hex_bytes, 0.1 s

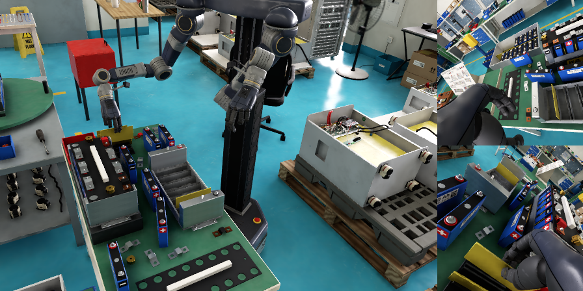R -416 837 1364, 0 100 0, 48 0 -88, 0, tips 15 40 125, 24 55 126, 7 54 126, -10 42 58, -22 41 53. L 95 607 1058, 0 100 0, 53 0 85, 40, tips 15 -19 124, 24 -74 126, 6 -74 125, -10 -40 66, -21 -39 59. Base. Camera 962, 3 55 83, 100 -6 0

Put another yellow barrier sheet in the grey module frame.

80A8346E47E97F47FDFFF80080080080080080080080080080080080080080080080080080080080080094A800800800800800800800800800800800800800800800800800800
